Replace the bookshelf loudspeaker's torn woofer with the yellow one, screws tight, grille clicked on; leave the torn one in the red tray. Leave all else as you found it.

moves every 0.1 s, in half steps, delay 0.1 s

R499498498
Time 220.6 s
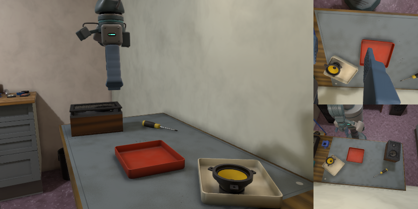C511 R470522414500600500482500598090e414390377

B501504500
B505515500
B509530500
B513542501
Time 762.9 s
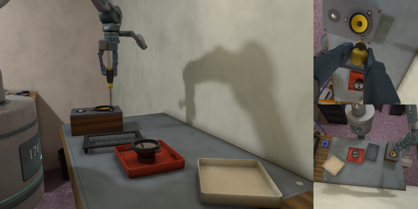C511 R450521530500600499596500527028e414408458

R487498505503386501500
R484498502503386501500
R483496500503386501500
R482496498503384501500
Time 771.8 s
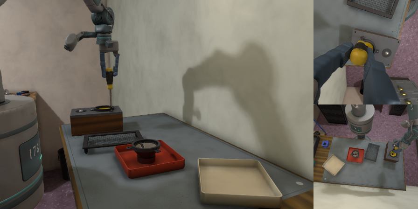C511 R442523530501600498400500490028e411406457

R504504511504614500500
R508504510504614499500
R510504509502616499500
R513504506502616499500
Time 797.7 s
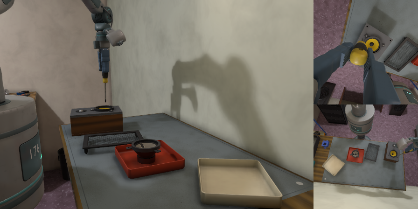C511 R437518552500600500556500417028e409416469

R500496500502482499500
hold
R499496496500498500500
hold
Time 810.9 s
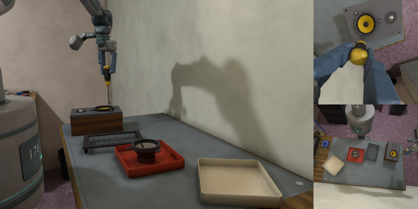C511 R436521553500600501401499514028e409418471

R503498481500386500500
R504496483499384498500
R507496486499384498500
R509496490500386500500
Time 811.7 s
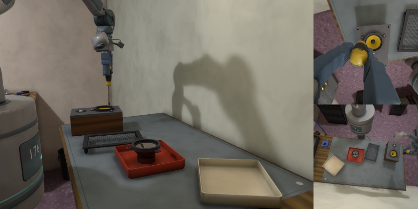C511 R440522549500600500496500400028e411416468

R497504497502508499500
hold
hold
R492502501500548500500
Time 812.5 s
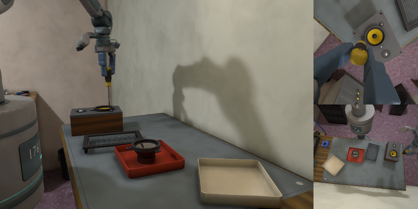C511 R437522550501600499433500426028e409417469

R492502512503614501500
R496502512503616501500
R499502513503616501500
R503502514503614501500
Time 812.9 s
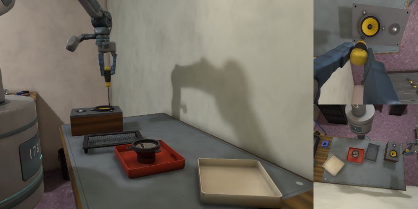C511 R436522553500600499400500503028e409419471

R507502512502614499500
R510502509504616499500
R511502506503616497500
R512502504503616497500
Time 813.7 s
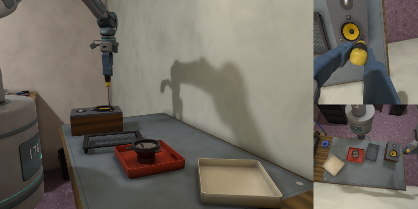C511 R441523557499600500519501598028e412423474

R510502487499614496500
R509502486499614498500
R506504483499616498500
R502504482497616499500
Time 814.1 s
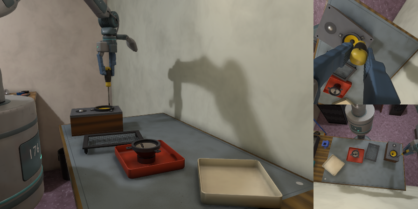C511 R444523554499600501587501549028e413421472

R500502483497606499500
R498494490497566499500
R497486497497516499500
R496486506499456498500
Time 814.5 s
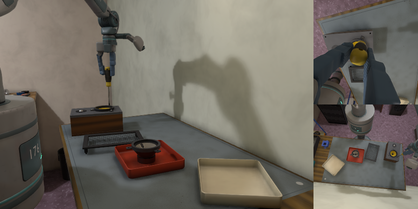C511 R444522552500600500600500490028e413420471

R495492509500408500500
R494498511503388501500
R491498510503386501500
R488496507503386501500
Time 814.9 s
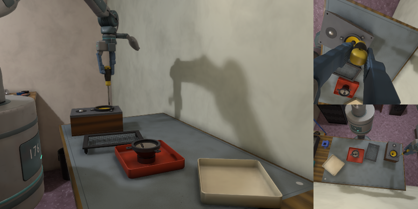C511 R443522555500600500583500555028e413421472

R487496505503386501500
R486496503503386501500
R485496500503384501500
R483496496502384499500
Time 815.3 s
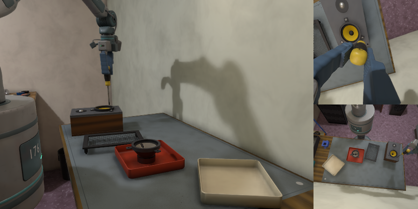C511 R440521557500600500511500599028e412422473

R483496494500386500500
R486498491500386500500
R489500487501386502500
R490496485501386502500
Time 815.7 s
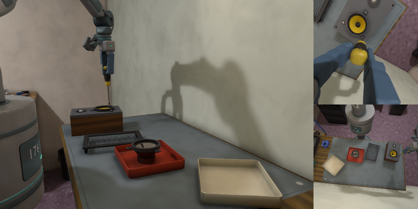C511 R438521556500600501439500579028e410420472

R493496483500384500500
R495496483500384500500
R498498484500386500500
R502498482499386498500
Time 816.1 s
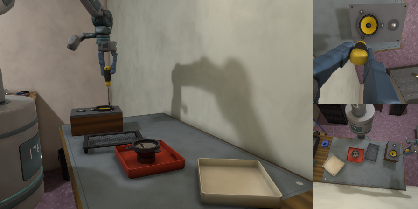C511 R436521553499600501400499492028e409418470

R506496483499384498500
R507496486500384500500
R511496489500386500500
R512498491501386497500
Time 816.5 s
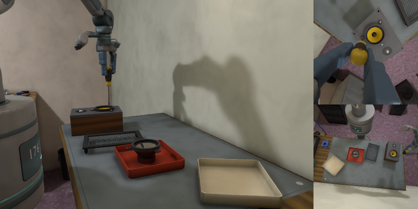C511 R438522550499600500443499418028e410416469

R510498494501394497500
R505502496502440499500
R499508498500490500500
R497506497
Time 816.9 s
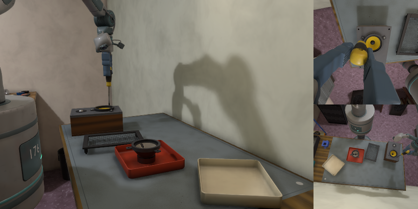C511 R440522549500600500498500400028e411416469

R497504497500504500500
hold
hold
R491504499500550500500
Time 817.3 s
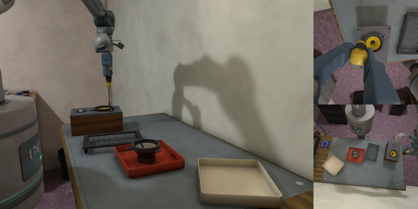C511 R440523549500600500495500400028e411417469

R486502501500598500500
R483502505500614500500
R484502509500614500500
R487502511501616502500
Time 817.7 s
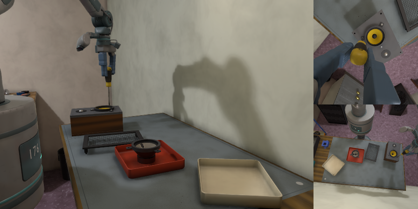C511 R437523550501600499433500425028e410417469

R492502512503616501500
R496504512503614501500
R499504513503614501500
R503504512502616499500
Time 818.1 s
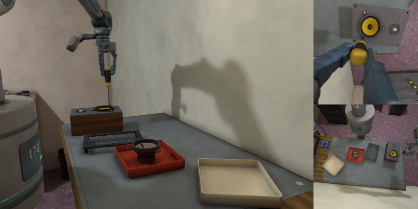C511 R436523553500600499400500502028e409419471

R506504510504616499500
R510504509504616499500
R511504506502616499500
R512504504501616497500
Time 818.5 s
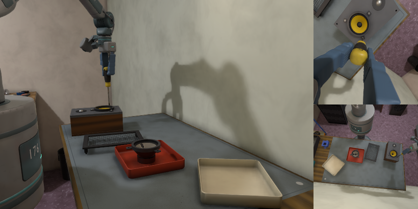C511 R438523556499600499438500578028e410422473

R513504501501614497500
R514504497501614497500
R515504494500616496500
R513504490500616496500
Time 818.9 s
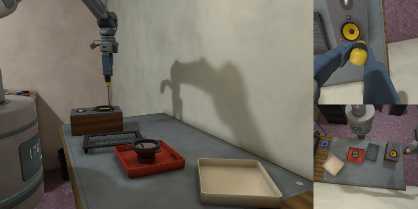C511 R441523557499600499519501598028e412423474

R512504487500616496500
R509504484499616496500
R506504483499614496500
R503504481499614496500
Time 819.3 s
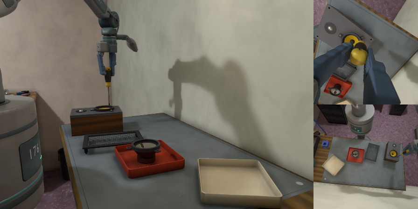C511 R444523554499600500587501549028e413422472

R500502483497608499500
R498494490497568499500
R497486499497516499500
R496486506499456498500
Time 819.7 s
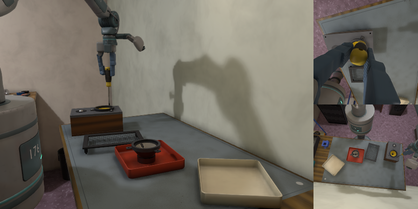C511 R444522553499600500599501490028e413420471

R495494509502408499500
R493498509502388499500
R491498510503386501500
R488496507503386501500
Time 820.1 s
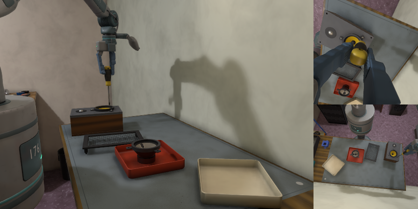C511 R443522555500600500584500555028e413421472

R487496505503386501500
R484496502503386501500
R483496500501384502500
R483496496500384500500
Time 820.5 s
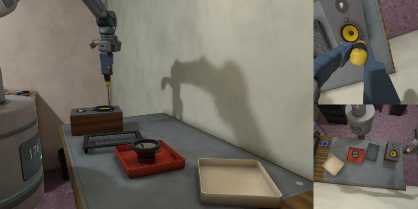C511 R440522556500600500511500599028e412421473

R484496493502386499500
R486496491501386502500
R488498485499384503500
R491498484500384500500
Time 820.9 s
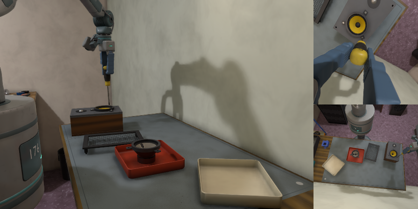C511 R437522555500600500430499572028e410420472

R493498483502386499500
R495496483500386500500
R500496483498386501500
R504498483500384500500
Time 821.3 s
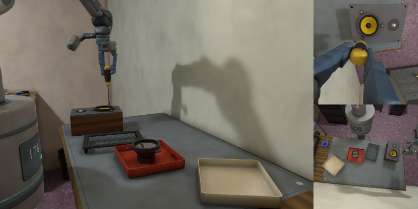C511 R436522552499600500400499492028e409418470

R507498484500384500500
R507496484499386498500
R508496488501386497500
R510498492502384499500
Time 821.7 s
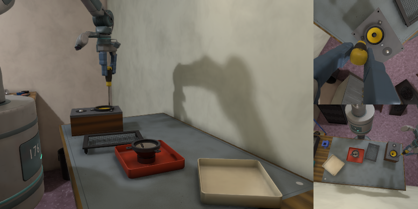C511 R438522550499600500434499425028e410416469

R511498496500394500500
R507504497499442498500
R501508497501490497500
R496506495502506499500
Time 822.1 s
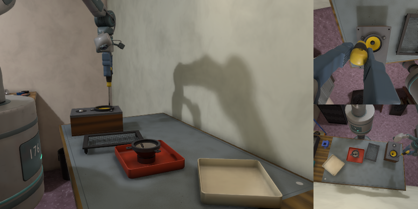C511 R440523549500600499498499400028e411417469

hold
R499504498500502500500
hold
R497504497500510500500
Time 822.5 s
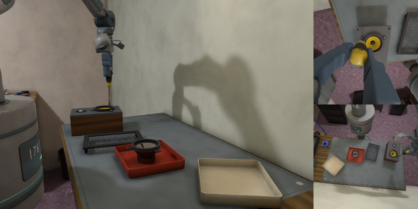C511 R440523549500600500495500400028e411417469

R491504499499550498500
R484502502499592498500
R483502505500612500500
R486502508500616500500
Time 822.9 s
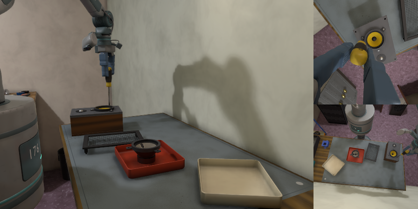C511 R438523550501600499451500413028e410417469

R489502511501616502500
R492502512503614501500
R494504511502614499500
R497504514502616499500
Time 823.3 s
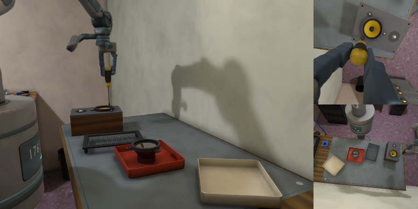C511 R436523552500600499402500481028e409418471

R503504512502616499500
R506504510504616499500
R510504509504616499500
R511504506503616497500
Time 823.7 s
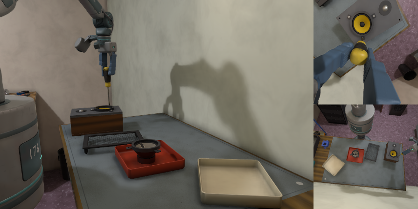C511 R437523555500600499422501563028e410421473

R512504504501614497500
R513504501501614497500
R514504499501616497500
R515504494500616496500
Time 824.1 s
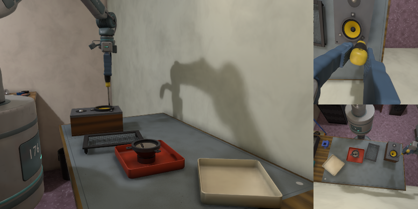C511 R440523557499600499498501600028e412423474

R513504490500616496500
R512504487500616496500
R509504486499616496500
R506504483499614496500
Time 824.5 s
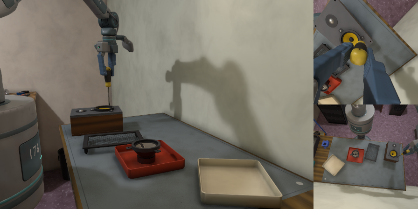C511 R443523555499600500575501566028e413422473

R503504481497614497500
R500502483497608497500
R498494490497568499500
R497486497499516498500
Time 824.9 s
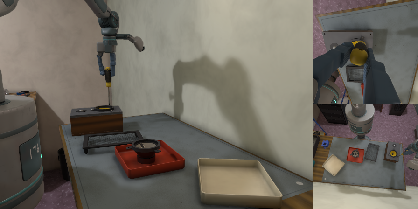C511 R444523553499600500600501493028e413420471

R496486506499456498500
R493492509500408500500
R494498511500388500500
R491498510503386501500
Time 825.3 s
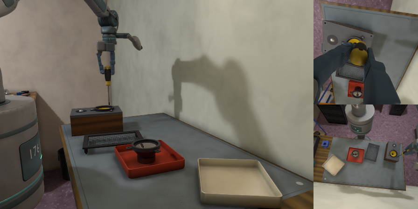C511 R443522554500600499594500535028e413421472

R488496507503386501500
R486496503503384501500
R484498502503384501500
R483498500501386502500
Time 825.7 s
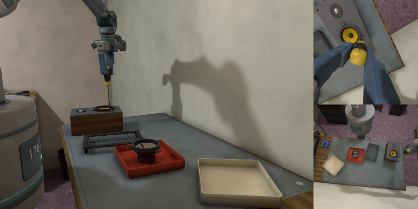C511 R441522556500600500543500591028e412422473

R483496496501386502500
R484496493501386502500
R487496488501386502500
R488498485500384500500
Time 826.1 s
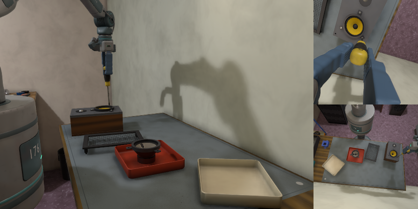C511 R438522556500600500448500586028e410421473

R490498485500384500500
R493496483500386500500
R498496484500386500500
R500496483500384500500
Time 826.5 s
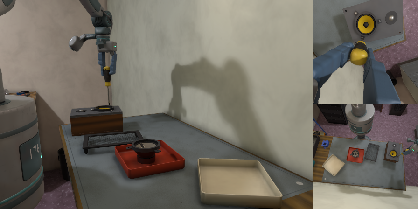C511 R436522553500600500401500514028e409418471

R502498482500384500500
R507498484500386500500
R509496486500386500500
R511496489499384498500
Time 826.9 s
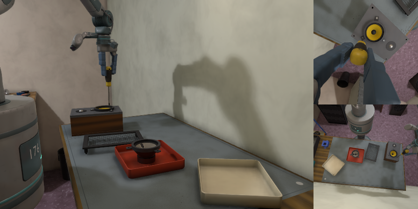C511 R438522550499600500426499433028e410417469

R510496492499384498500
R511498496501394497500
R507504497502442499500
R500508496500492500500
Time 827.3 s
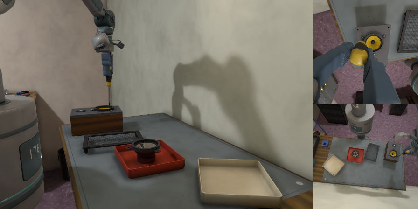C511 R440522549500600500497500400028e411417469

R497506497
hold
hold
hold
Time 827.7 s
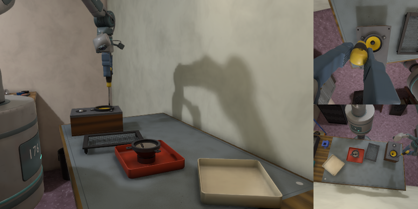C511 R440523549500600500495500400028e411417469

R493504498502548499500
R487504499501594497500
R484504502499610498500
R487504505500612500500
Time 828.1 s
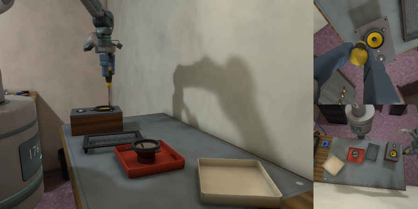C511 R438523549501600500453500412028e410417469

R490504506501612502500
R490504508503610501500
R493504509502610499500
R496504510502612499500
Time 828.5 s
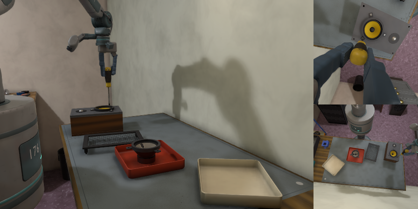C511 R437523551500600499406500466028e409418470

R500504511502612499500
R503504512502612499500
R504504509502612499500
R507504508502610499500
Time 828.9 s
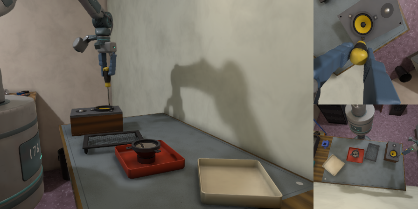C511 R437523555500600499418500557028e410420472

R509504505502610499500
R510504504501612497500
R512504502501612497500
R512504497501612497500
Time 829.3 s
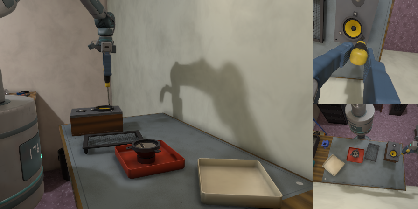C511 R439523556500600499476501597028e411422474

R513504495501612497500
R512504491501610497500
R511504489501610497500
R508504488499612498500
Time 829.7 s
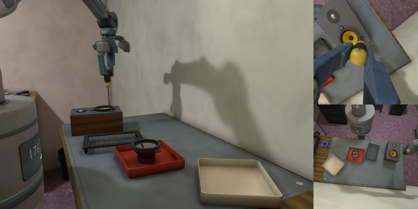C511 R442523556499600500564500577028e412423473

R507504486499612498500
R505504485499606498500
R501510487499584498500
R498514490499558498500
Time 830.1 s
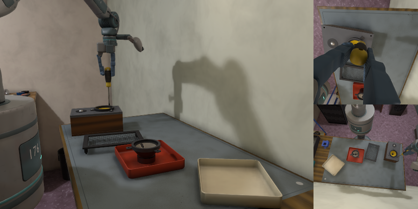C511 R444523554499600500599501515028e413421472

R497516493499530498500
hold
R499516496499502498500
hold
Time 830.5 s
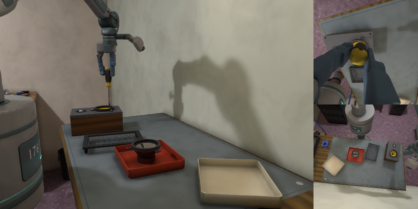C511 R444523553499600500599501489028e413421472

hold
R497512493
R496510491
R497508488
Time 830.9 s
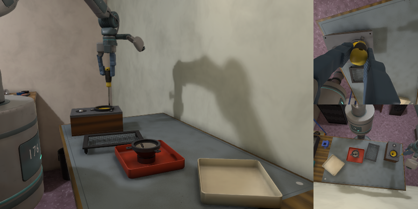C511 R444523553499600501599501489028e413421471

R500508485
R500508485
hold
hold
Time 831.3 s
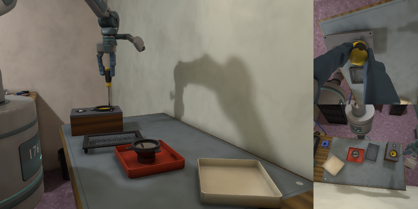C511 R444523552499600503599501489028e413419470

hold
R497496499
R496488506495492498500
R496486510497452497500
R494492511502408499500
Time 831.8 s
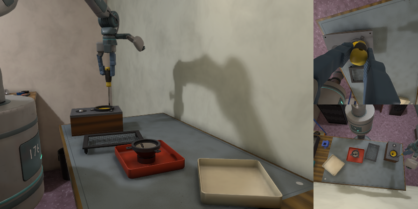C511 R444523552499600501599501489028e413420471

R491498510503388501500
R491498510502386499500
R488496509502386499500
R485496506503386501500
